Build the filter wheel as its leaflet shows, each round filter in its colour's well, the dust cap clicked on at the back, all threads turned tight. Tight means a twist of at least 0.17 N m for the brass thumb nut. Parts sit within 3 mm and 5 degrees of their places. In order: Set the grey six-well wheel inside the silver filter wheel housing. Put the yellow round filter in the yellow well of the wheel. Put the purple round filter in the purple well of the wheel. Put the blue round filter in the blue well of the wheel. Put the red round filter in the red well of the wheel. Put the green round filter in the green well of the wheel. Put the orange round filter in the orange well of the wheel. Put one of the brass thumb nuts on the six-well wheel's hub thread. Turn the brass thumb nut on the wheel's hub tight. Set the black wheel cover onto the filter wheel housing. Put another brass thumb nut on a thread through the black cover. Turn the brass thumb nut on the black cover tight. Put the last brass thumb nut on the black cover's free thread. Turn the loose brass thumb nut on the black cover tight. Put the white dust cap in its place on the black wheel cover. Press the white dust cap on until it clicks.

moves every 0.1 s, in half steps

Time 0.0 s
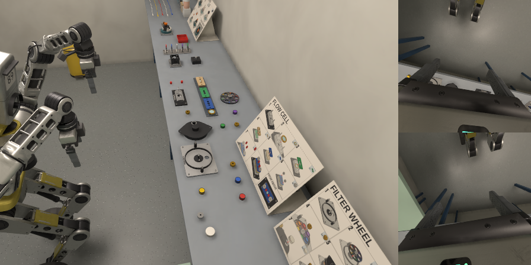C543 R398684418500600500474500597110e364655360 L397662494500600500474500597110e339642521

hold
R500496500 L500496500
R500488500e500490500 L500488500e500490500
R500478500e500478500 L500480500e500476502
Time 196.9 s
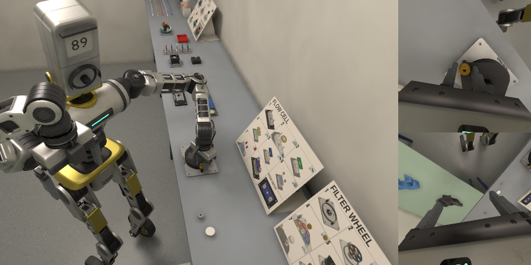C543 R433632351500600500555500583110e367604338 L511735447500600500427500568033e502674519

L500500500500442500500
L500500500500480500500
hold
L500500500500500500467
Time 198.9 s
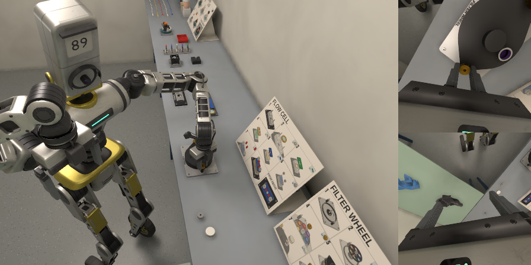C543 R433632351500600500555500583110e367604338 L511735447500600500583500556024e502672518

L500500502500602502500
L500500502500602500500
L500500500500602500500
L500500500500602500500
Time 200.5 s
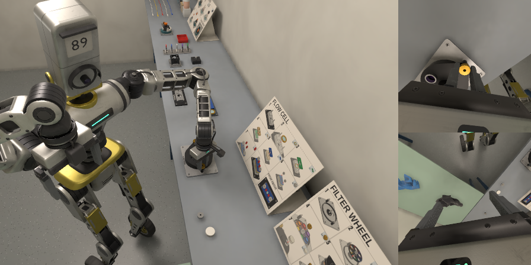C543 R433632351500600500555500583110e367604338 L511735447500600500419500441024e504667518

L500500502500562500500
hold
L500500500
hold
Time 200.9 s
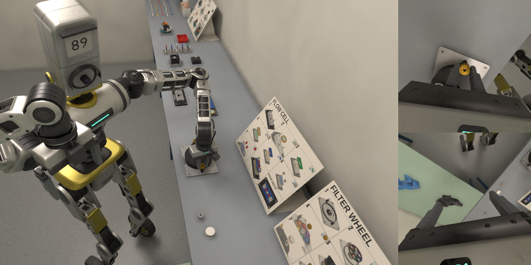C543 R433632351500600500555500583110e367604338 L511735447500600500407500465024e504667518

L500500500500502500510
hold
hold
hold
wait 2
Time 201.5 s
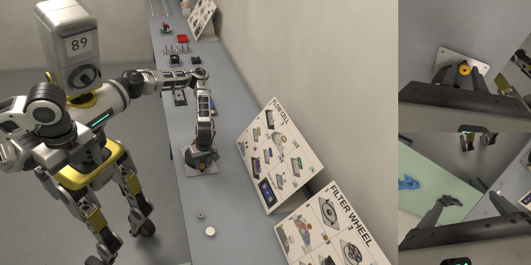C543 R433632351500600500555500583110e367604338 L511735447500600500406500465034e504667518

L500474498500500500515
L501452490
L504458456500496500500e520488460
L508478418500490500500
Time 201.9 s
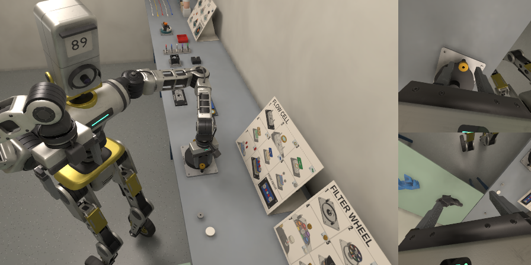C543 R433632351500600500555500583110e367604338 L511728443500600500407500464049e506664515

L508490398502488500500
L509498394500488500500
L509500394500488500500
L509500392500488500500
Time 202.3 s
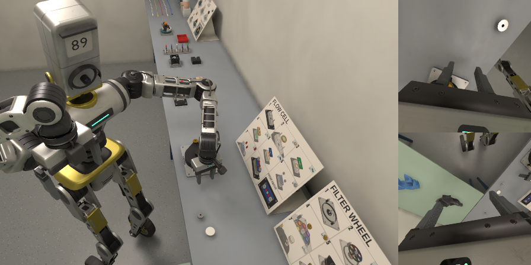C543 R433632351500600500555500583110e367604338 L513727420500600501410500456049e512667492

L510500390498488500500
L509500392498488500500
L509500394498488500500
L511500393498490498500e475490391
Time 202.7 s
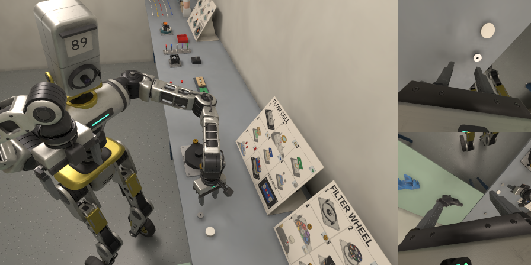C543 R433632351500600500555500583110e367604338 L515727396499600500415499447049e510668468

L511500394500490498500
L510504404500490498500
L507520436498492500500
L506534471
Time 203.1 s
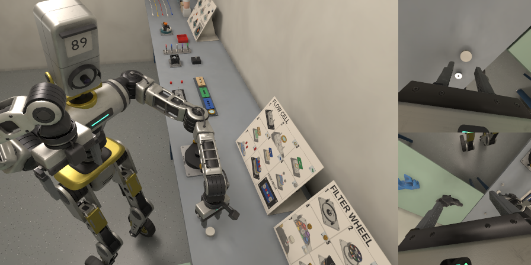C543 R433632350500600500555500583110e367604338 L517729377499600501419500442049e501667446

L505526493
L502510498
hold
hold
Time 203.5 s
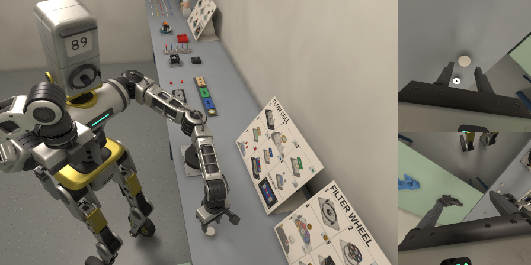C543 R433632351500600500555500583110e367604338 L517732375500600500419500441049e500669445

hold
L500518500
L500534500
L500540500
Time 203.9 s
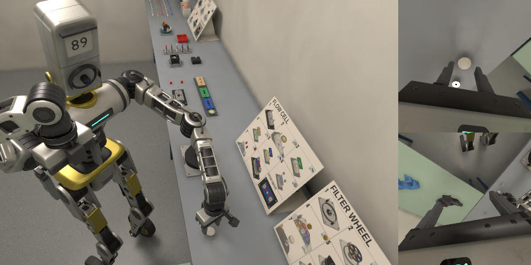C543 R433632351500600500555500583110e367604338 L518737376500600500419500441049e499671445

L500538498
L498532500
L500524500
L502514500
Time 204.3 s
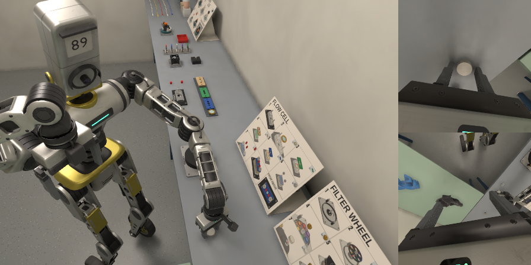C543 R433632351500600500555500583110e367604338 L518743375500600500419500441049e497674443

hold
hold
L500498500500500498460
L500500500500500498460
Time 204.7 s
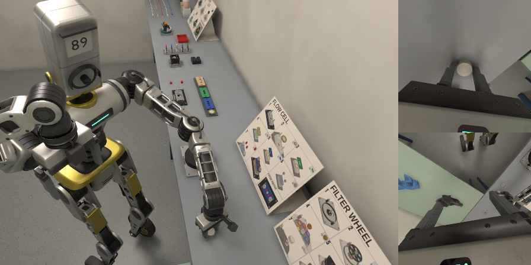C543 R433632351500600500555500583110e367604338 L518743375500600500419500441034e497675443

L500500500500500500460
hold
L500496500
L500474500
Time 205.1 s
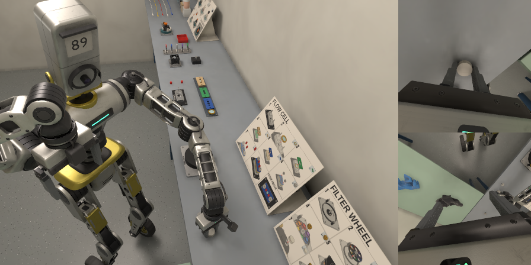C543 R433632351500600500555500583110e367604338 L518743375500600500419500441034e497675443

L499448504
L501428524500496500500
L499422546500492500500e544462559
L501444577500488502500
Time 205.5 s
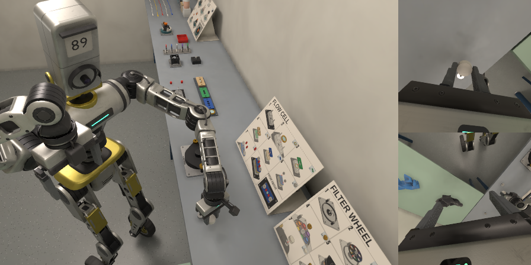C543 R433632351500600500555500583110e367604338 L518727382501600499421500438034e504668451

L500474599502484502500
L501492609502482502500
L500500613502482500500
L500502613502482500500
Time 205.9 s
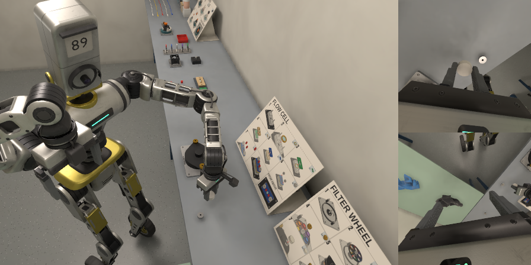C543 R433632351500600500555500583110e367604338 L518725406501600500430500428034e511667475

L498502613502482502500
L498502613502480502500e496490611
L500502611500480500500
L500502611500482500500
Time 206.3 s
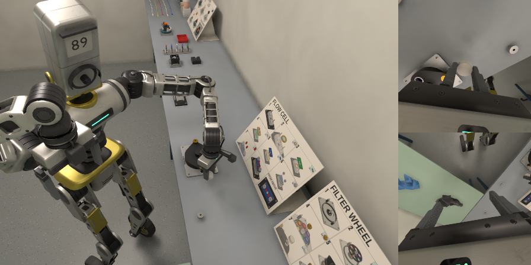C543 R433632351500600500555500583110e367604338 L517725431501600500441500419034e511666500

L500502611502482502500
L501500609502482502500
L501500609500484500500
L499500607500484500500
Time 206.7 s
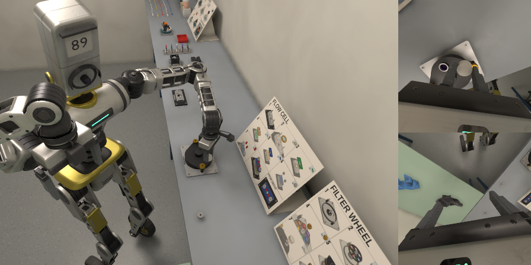C543 R433632351500600500555500583110e367604338 L517725456500600500453500412034e502663523

L500502597500484500500
L500514569502488500500
L499524536
L500518514
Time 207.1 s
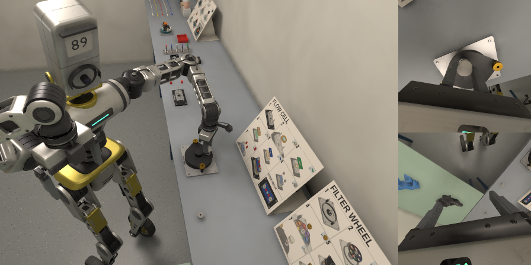C543 R433632351500600500555500583110e367604338 L517729468500600500459500409034e493660535

L501506504500498500500
hold
hold
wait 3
L500504498
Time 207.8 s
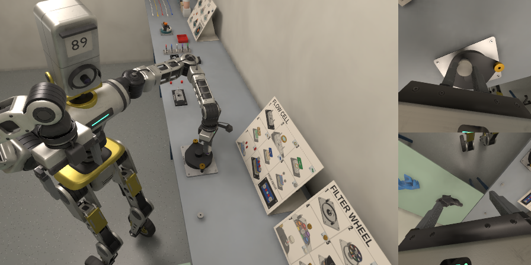C543 R433632351500600500555500583110e367604338 L517729469500600500460500409034e493660535

L500508498
L500516498
L500522498
L500522500
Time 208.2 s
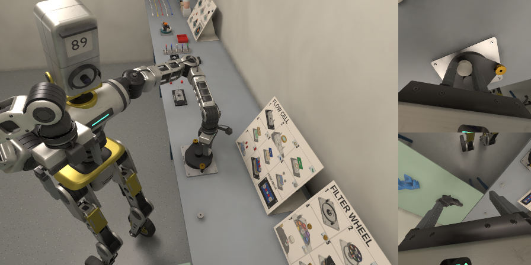C543 R433632351500600500555500583110e367604338 L517733468500600500460500409034e494661534

L500520502
L500516500
hold
hold
L500502500500500500510
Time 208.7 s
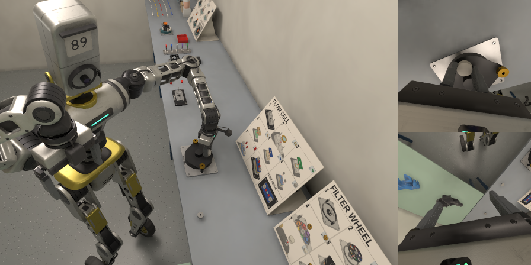C543 R433632351500600500555500583110e367604338 L517735468500600500460500408034e494662534

L500502500500500500508
hold
hold
L500498500
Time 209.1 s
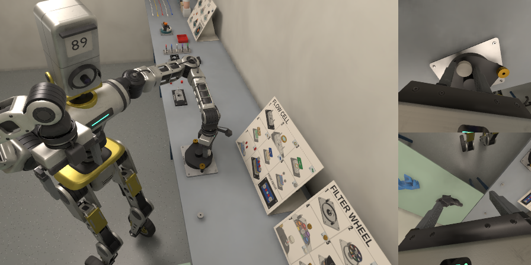C543 R433632351500600500555500583110e367604338 L517735468500600500460500408042e494662534

L500486500
L500476500
L498482502
hold
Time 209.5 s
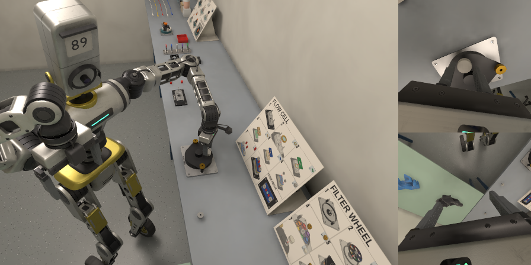C543 R433632351500600500555500583110e367604338 L517732468500600500460500408042e493661535

hold
L502500498500500500474
hold
L500500500
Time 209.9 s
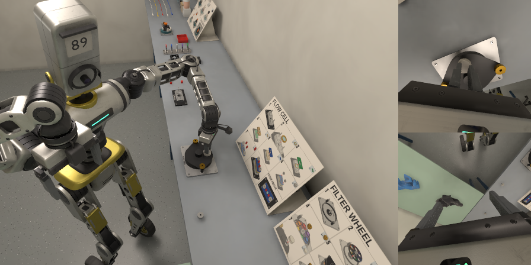C543 R433632351500600500555500583110e367604338 L517731468500600500460500408016e493661535

hold
hold
L500506500
L500512500
L500518500
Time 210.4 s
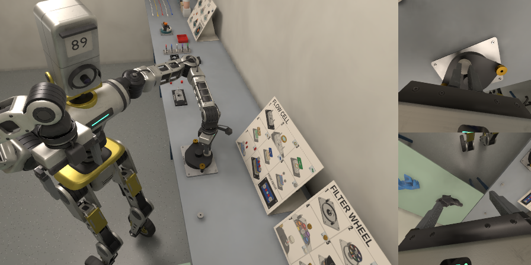C543 R433632351500600500555500583110e367604338 L517733468500600500460500408016e493661534

L500520500
L500528500
L500536502
hold
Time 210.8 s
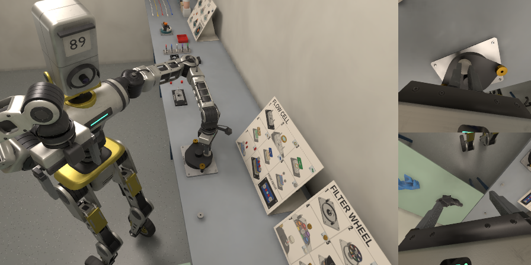C543 R432632351500600500555500583110e367604337 L517733468501600500460500408016e493661534

hold
L498524500
L498512500
L498502500
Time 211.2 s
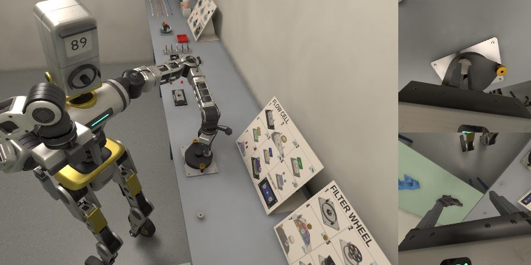C543 R433632351500600500555500583110e367604337 L517733468500600500460500408016e493661534

L498492500
L500490500
L500492500500500500526
L500498500
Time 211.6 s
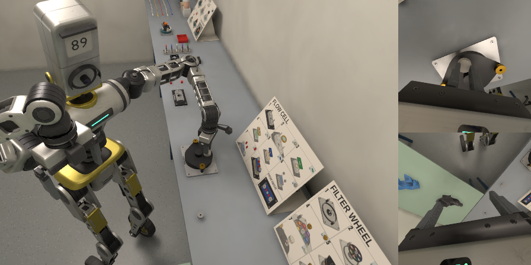C543 R433632351500600500555500583110e367604338 L517731468500600500460500408036e493661535

hold
hold
L500502500
L500508500
L500514500
